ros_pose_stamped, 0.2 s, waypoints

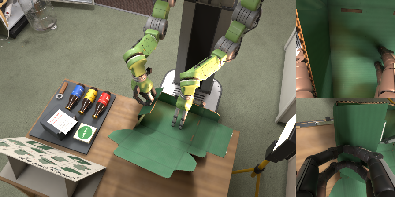R 541 -123 865, 8 22 -97, 6 97 22, 0, tips 19 -8 143, 18 2 140, -18 5 141, -18 -5 142. L 492 44 770, 6 0 -100, 100 -7 6, 126, tips 18 74 147, 18 -74 146, -18 -74 146, -18 74 147. Base. Camera 1184 131 1910, -52 -20 -83, -35 94 -1
right_pose: {position: {x: 0.5407, y: -0.1235, z: 0.8649}, orientation: {x: 0.035, y: 0.993, z: 0.111, w: 0.036}}
right_gripper: {position: 0.0000}
right_thumb: {thumb_x: 0.0185, thumb_y: -0.0077, thumb_z: 0.1428}
right_index: {index_x: 0.0184, index_y: 0.0020, index_z: 0.1398}
right_middle: {middle_x: -0.0184, middle_y: 0.0051, middle_z: 0.1413}
right_ring: {ring_x: -0.0184, ring_y: -0.0048, ring_z: 0.1415}
left_pose: {position: {x: 0.4923, y: 0.0437, z: 0.7700}, orientation: {x: 0.730, y: 0.683, z: 0.021, w: 0.021}}
left_gripper: {position: 0.1261}
left_thumb: {thumb_x: 0.0184, thumb_y: 0.0735, thumb_z: 0.1468}
left_index: {index_x: 0.0184, index_y: -0.0743, index_z: 0.1465}
left_middle: {middle_x: -0.0184, middle_y: -0.0737, middle_z: 0.1461}
left_ring: {ring_x: -0.0184, ring_y: 0.0737, ring_z: 0.1469}
base: {forward: 0.0000, left: 0.0000, turn_left: 0.000}

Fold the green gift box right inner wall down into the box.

right_pose: {position: {x: 0.5439, y: -0.1227, z: 0.8522}, orientation: {x: 0.037, y: 0.992, z: 0.116, w: 0.036}}
right_gripper: {position: 0.0069}
right_thumb: {thumb_x: 0.0185, thumb_y: -0.0157, thumb_z: 0.1468}
right_index: {index_x: 0.0184, index_y: 0.0187, index_z: 0.1480}
right_middle: {middle_x: -0.0184, middle_y: 0.0182, middle_z: 0.1479}
right_ring: {ring_x: -0.0184, ring_y: -0.0154, ring_z: 0.1466}
left_pose: {position: {x: 0.4872, y: 0.0443, z: 0.7583}, orientation: {x: 0.733, y: 0.680, z: 0.003, w: 0.003}}
left_gripper: {position: 0.1168}
left_thumb: {thumb_x: 0.0184, thumb_y: 0.0664, thumb_z: 0.1494}
left_index: {index_x: 0.0184, index_y: -0.0735, index_z: 0.1463}
left_middle: {middle_x: -0.0184, middle_y: -0.0740, middle_z: 0.1464}
left_ring: {ring_x: -0.0184, ring_y: 0.0645, ring_z: 0.1497}
base: {forward: 0.0002, left: 0.0002, turn_left: 0.000}
